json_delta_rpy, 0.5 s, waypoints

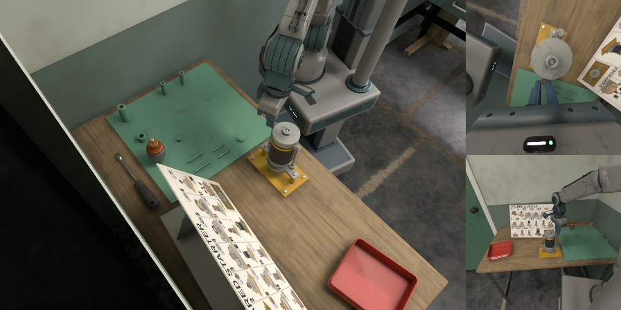R 361 269 185, 0 0 -100, 80 60 0, 9. Camera 701 711 910, -24 -46 -86, -90 44 1

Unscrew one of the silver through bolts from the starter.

{"arm": {"position": {"x": -2.2, "y": -0.8, "z": 1.0}, "rotation": {"roll": -0.1, "pitch": 0.0, "yaw": -18.3}, "grip": 0.18}}
